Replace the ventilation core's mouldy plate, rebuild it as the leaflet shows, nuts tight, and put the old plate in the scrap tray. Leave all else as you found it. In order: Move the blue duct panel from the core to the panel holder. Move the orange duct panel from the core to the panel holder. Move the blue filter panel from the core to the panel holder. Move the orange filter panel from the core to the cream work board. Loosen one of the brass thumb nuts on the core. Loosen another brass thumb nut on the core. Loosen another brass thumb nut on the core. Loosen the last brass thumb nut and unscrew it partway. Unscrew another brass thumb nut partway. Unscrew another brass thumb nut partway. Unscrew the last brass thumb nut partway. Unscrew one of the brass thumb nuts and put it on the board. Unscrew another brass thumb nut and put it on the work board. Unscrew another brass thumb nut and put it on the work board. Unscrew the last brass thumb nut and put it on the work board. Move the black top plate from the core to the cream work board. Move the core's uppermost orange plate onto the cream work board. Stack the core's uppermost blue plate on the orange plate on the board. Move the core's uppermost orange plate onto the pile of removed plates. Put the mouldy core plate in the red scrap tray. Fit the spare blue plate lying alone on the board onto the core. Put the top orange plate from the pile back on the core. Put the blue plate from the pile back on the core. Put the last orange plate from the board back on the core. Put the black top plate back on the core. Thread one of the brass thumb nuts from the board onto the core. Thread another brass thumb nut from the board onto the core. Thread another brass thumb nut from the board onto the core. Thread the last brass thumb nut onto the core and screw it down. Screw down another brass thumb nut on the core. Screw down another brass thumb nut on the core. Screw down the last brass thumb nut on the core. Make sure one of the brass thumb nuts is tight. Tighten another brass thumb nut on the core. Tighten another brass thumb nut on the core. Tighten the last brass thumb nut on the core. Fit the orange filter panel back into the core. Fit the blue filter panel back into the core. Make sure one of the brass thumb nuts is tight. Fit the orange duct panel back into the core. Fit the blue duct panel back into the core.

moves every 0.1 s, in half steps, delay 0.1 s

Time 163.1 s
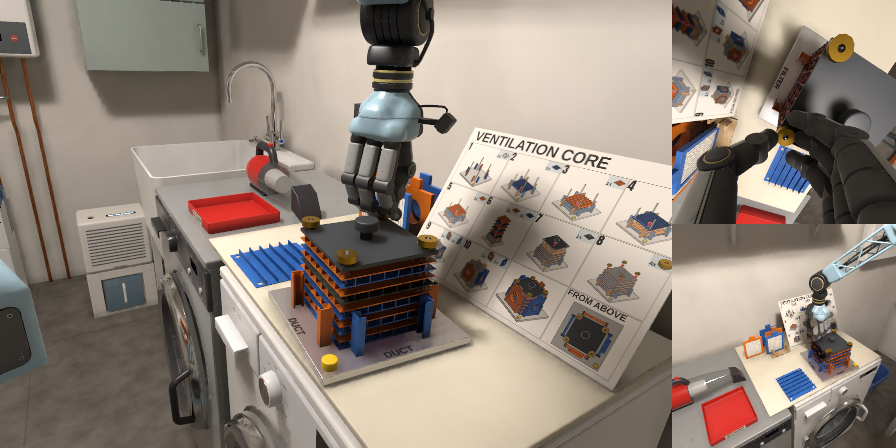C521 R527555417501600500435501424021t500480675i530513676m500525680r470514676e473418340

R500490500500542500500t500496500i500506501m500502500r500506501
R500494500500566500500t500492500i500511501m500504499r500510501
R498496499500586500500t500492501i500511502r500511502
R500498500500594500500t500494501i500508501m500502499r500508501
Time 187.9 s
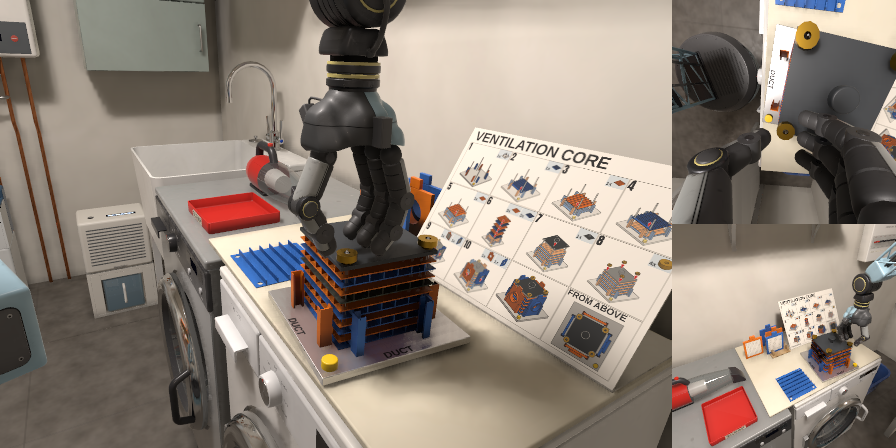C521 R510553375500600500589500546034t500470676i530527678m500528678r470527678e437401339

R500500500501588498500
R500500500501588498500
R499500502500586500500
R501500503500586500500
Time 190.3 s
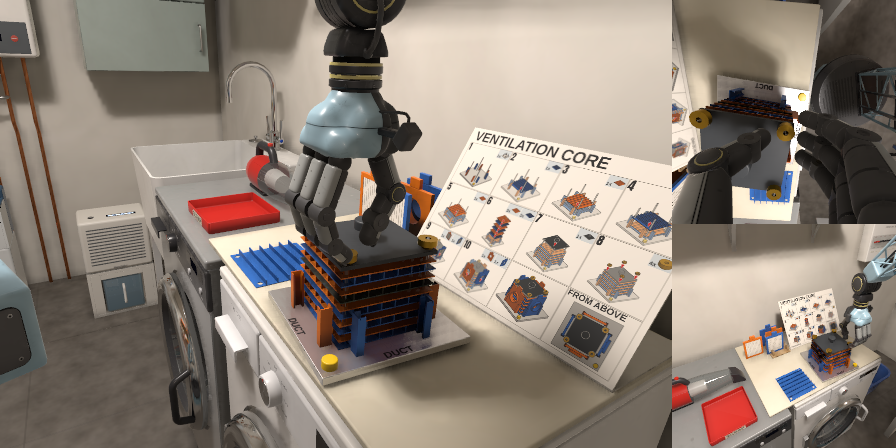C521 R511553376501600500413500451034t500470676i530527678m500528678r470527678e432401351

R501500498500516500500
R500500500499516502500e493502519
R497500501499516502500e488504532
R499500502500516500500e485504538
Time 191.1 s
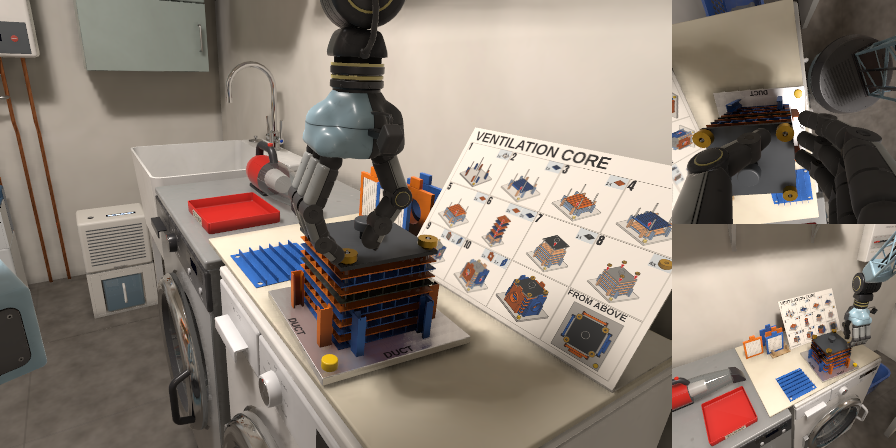C521 R511553375500600500404500474034t500470676i530527678m500528678r470527678e428403362

R501500498500518500500e484512548
R500500500500520500500e484514548
R500500500500520500500e484516551
R500502500500518500500e485518554
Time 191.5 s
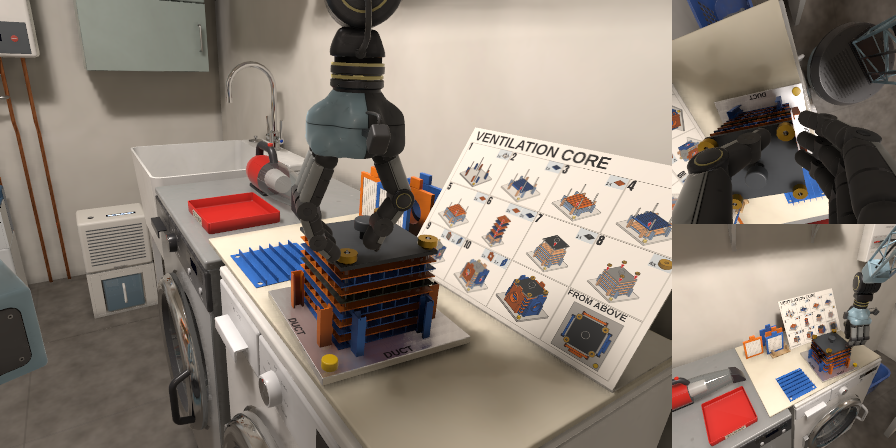C521 R511553375500600500401500488034t500470676i530527678m500528678r470527678e425406372

R500502500498518499500e485520554
R500500500498518499500e485522554
R500500500500514500500e488520544
R500500500500508500500
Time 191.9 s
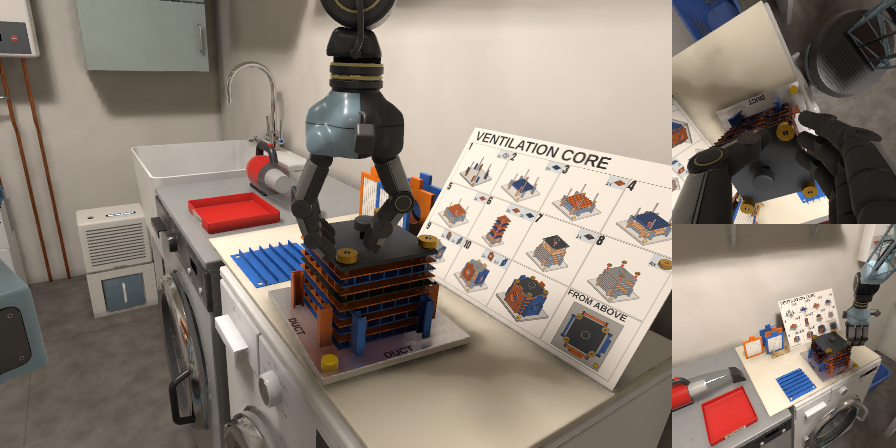C521 R511553375500600500400500502034t500470676i530527678m500528678r470527678e421410383

hold
hold
hold
R500508500t500503500i500497500m500497500r500497500e505508512
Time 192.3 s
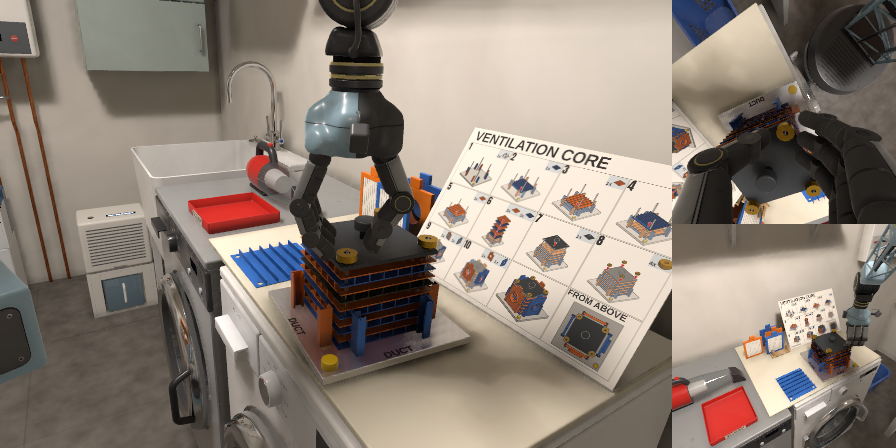C521 R511552375500600500400500505034t500470676i530527678m500528678r470527678e420411386

R499514497t500505500i500494500m500494500r500495500e507512520
R498516499t500505500i500496500m500491500r500495500e509512517
R498514499t500505500i500495500m500495500r500495500e508508509
R500510500502500501500t500505500i500496500m500501500r500495500e507506504
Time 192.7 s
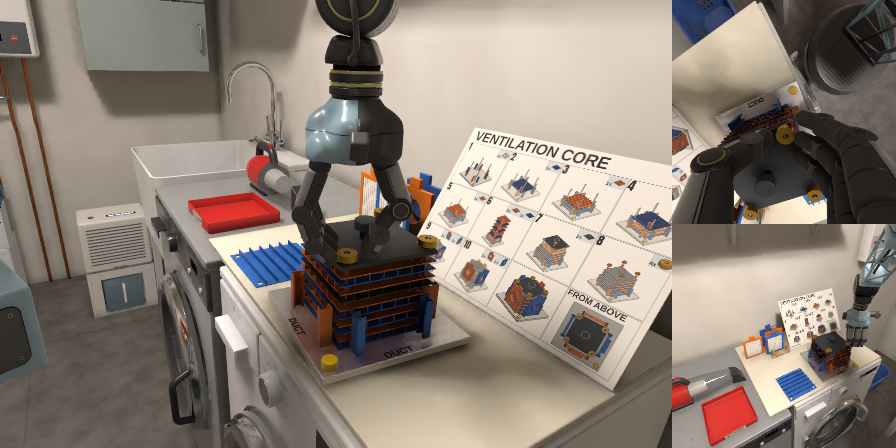C521 R511555375500600500400500505026t500474676i530523678m500523678r470523678e421413389

R503506499502496501500t500505500i500496500m500501500r500495500e507502500
R503504499500480500500t500502499i500500499m500496499r500499500e507494488
R500500500500458500500t500505498i500499499m500492498r500498499
R497500501500430500500t500509496i500497499m500489497r500497498
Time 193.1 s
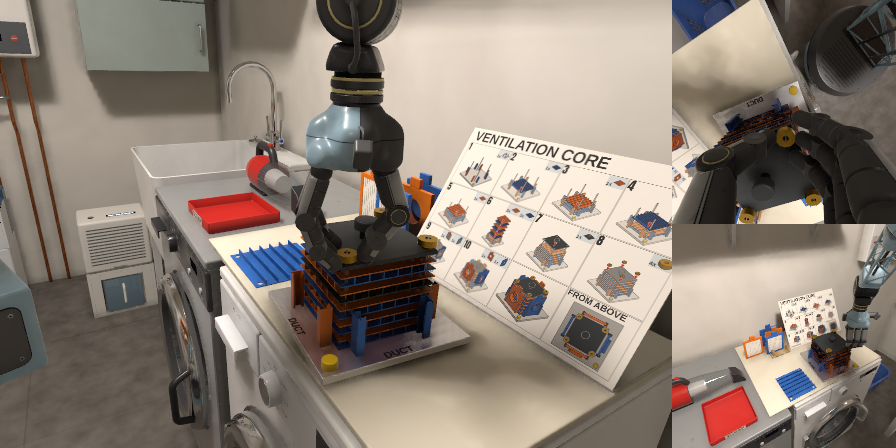C521 R511556375500600500400500499024t500478676i530519678m500525679r470519678e423413388

R500500500500410500500t500510496i500496499
R500500500501402498500t500511496i500496499m500489497r500496499
R499500502501400498500
R497500501500400500500
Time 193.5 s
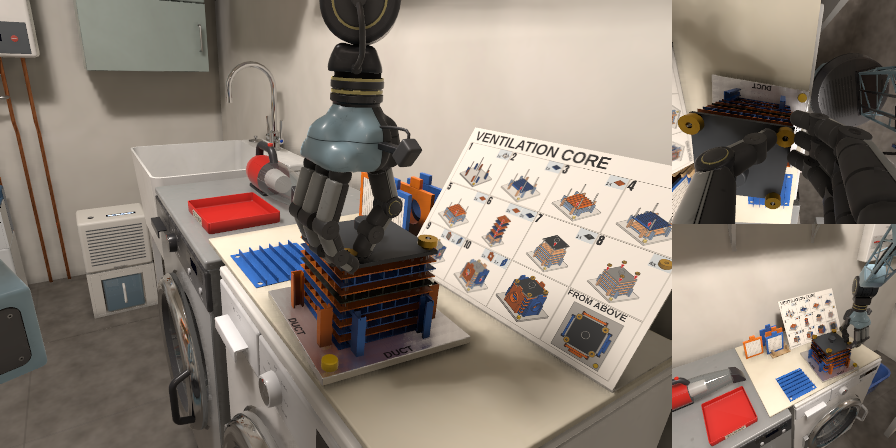C521 R511556376500600500419500442021t500479675i530516676m500523678r470516676e426408378

R497500501500400500500
R498500499500402500500i500499500
R497500498501404498500m500488497
R498500499501404498500
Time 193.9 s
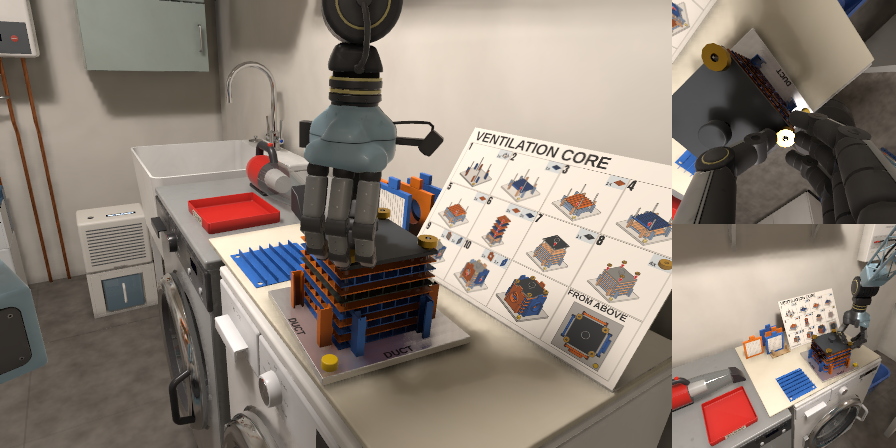C521 R510556376500600500480500402021t500479675i530515676m500523678r470514676e429405369

R497500498500404500500
R498500499500406500500
R499500497502408501500
R498500496502410501500
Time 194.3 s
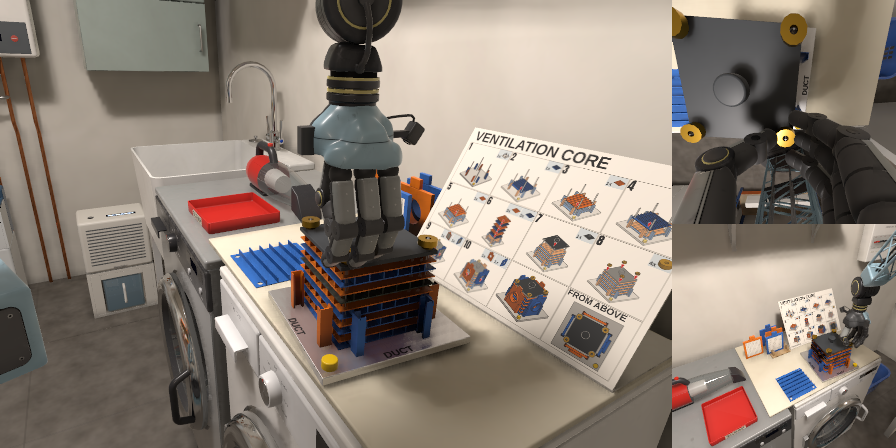C521 R510556376500600500549500413021t500479675i530514676m500524679r470514676e430404362

R499500497500410500500
R499500497500410500500
R499500497500410500500
R500500496500410500500
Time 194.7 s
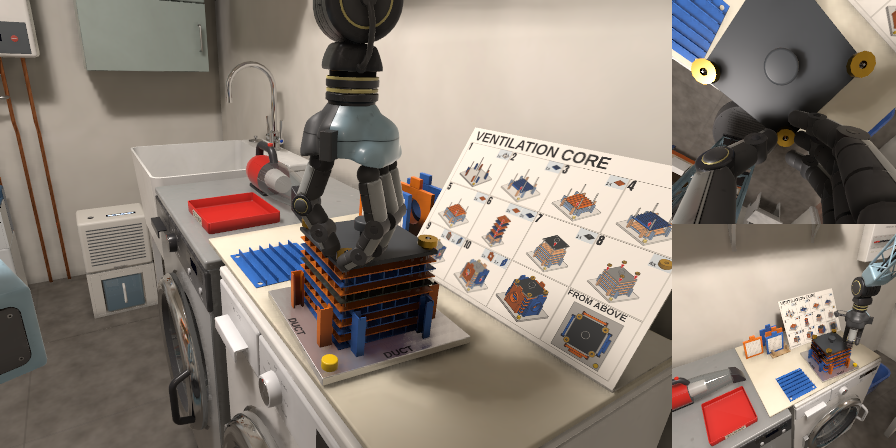C521 R509556376500600500593500463021t500479675i530514676m500524679r470514676e432403357

R500500496500410500500
R500502496500412500500
R502502497500414500500i500499500m500487496r500499500
R501500498500414500500
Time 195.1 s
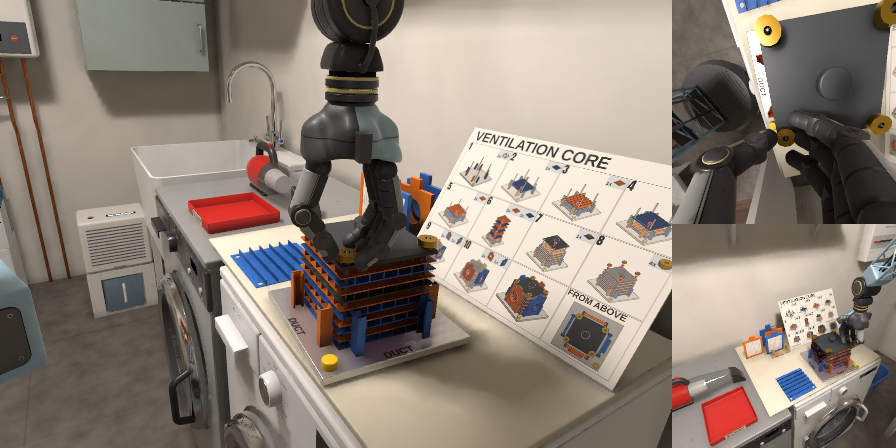C521 R509556375500600500596500529021t500479675i530514676m500524679r470514676e434402353

R501500498500414500500
R502500497500414500500
R502502497500412500500
R503502499500412500500
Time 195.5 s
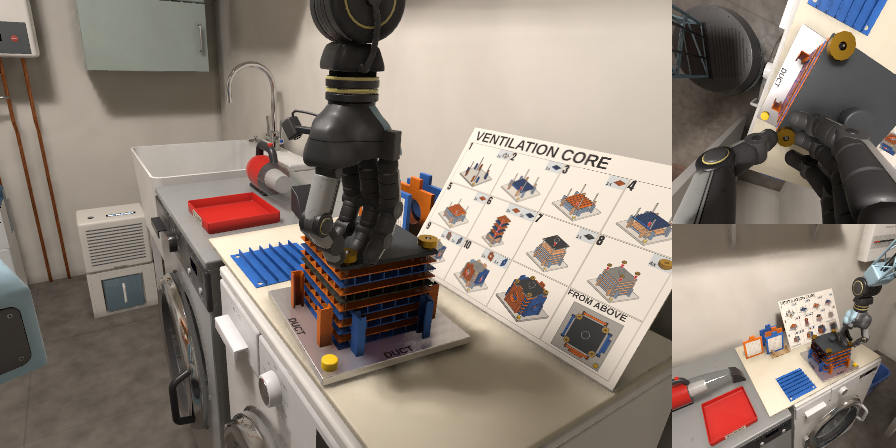C521 R510556375500600500559500581021t500480675i530513676m500524679r470513676e435402349

R503500499500414500500
R503500499500414500500
R503502499500412500500t500509498m500485496
R503502499500412500500
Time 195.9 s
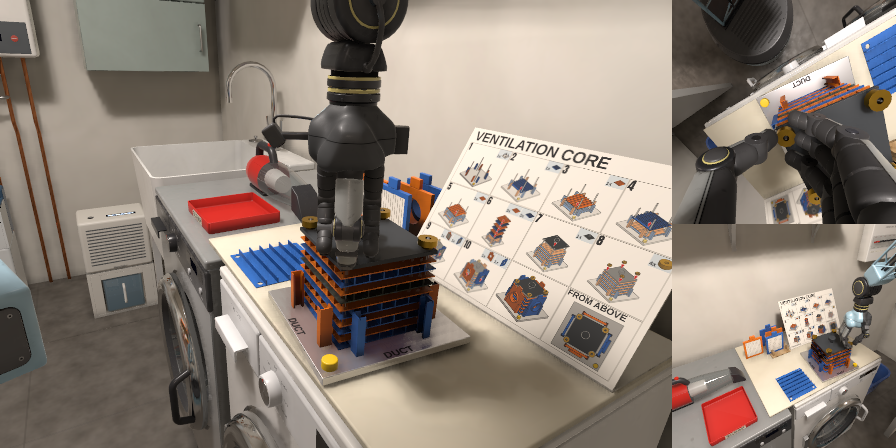C521 R510556375500600500498500600021t500480675i530513676m500524679r470513676e437402346

R502500501498414499500
R502502501498414499500
R500502500500412500500t500508497m500487496
R500502500500412500500t500507497i500501500r500501500
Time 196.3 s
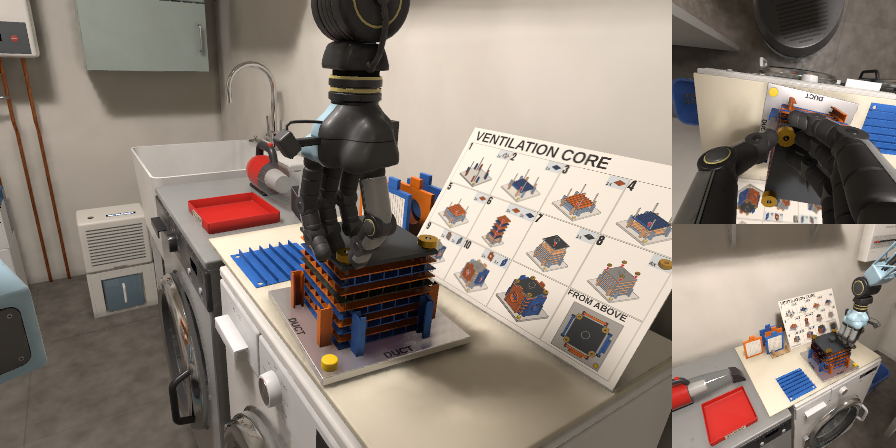C521 R510556375500600500438500578021t500480676i530513676m500524679r470513676e438402344

R500502500500414500500t500506498m500488496
R499502502500414500500t500505498r500502500
R500502500500412500500t500506497m500486495r500501500
R500502500500412500500t500508497r500499500
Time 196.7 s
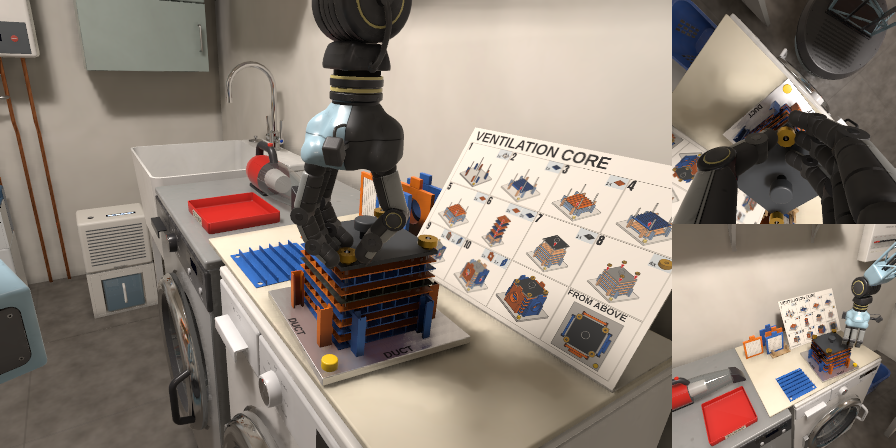C521 R511556375500600500403500525021t500480676i530514676m500524679r470514676e440402341

R500502500500430500500t500509497i500499500m500485495
R500502500500458500500
R500502500500476500500
R498502499500482500500
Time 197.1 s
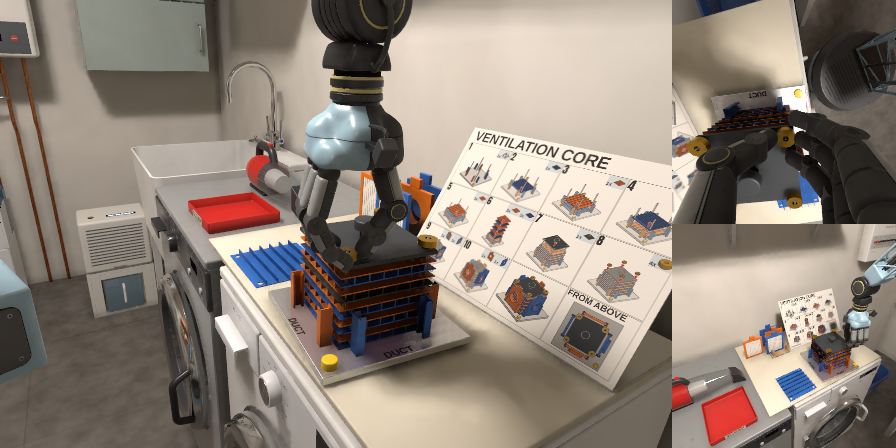C521 R511556376500600500403500474021t500479675i530514676m500524679r470513676e441402339

R498502499500484500500
R498502499500486500500e508502486
R499502497499484502500e515504474
R499502497500484500500e519506467
